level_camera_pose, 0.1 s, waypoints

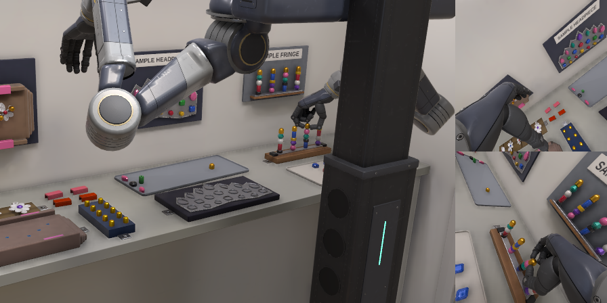R 276 533 1885, -4 100 1, -95 -4 30, 6, tips 18 32 107, 18 62 108, 7 44 74, -10 40 66, -21 39 59. L -284 284 1377, 0 100 0, 57 0 -82, 96, tips 15 12 123, 21 -106 124, 4 -106 125, -13 -107 122, -28 -104 102. Base. Camera 1434, 2 31 95, 100 -6 0
R569633721496600501405496530006t500500500i500500500m500500500r500500500l500500500 L429571594500600500557500418096t500500500i500500500m500500500r500500500l500500500 B500500500

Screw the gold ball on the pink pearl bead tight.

R568633721495600498404494474003t500499500i500496500m500500499
